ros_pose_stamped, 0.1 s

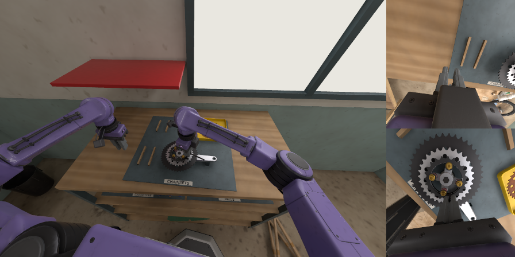R 446 114 98, 0 0 -100, 97 -25 0, 4. L 398 406 123, 0 0 -100, 13 -99 0, 16. Base. Head 13 46. Camera 129 18 596, 68 15 -72, 22 -98 0
right_pose: {position: {x: 0.4456, y: 0.1136, z: 0.0981}, orientation: {x: -0.789, y: -0.614, z: -0.002, w: 0.001}}
right_gripper: {position: 0.0042}
left_pose: {position: {x: 0.3983, y: 0.4064, z: 0.1229}, orientation: {x: -0.998, y: -0.066, z: 0.001, w: 0.001}}
left_gripper: {position: 0.0157}
base: {forward: 0.0000, left: 0.0000, turn_left: 0.000}
head: {pan: 0.220, tilt: 0.800}

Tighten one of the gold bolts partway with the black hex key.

right_pose: {position: {x: 0.4451, y: 0.1138, z: 0.0985}, orientation: {x: -0.789, y: -0.614, z: -0.002, w: 0.001}}
right_gripper: {position: 0.0000}
left_pose: {position: {x: 0.3982, y: 0.4064, z: 0.1229}, orientation: {x: -0.998, y: -0.066, z: 0.001, w: 0.001}}
head: {pan: 0.218, tilt: 0.801}
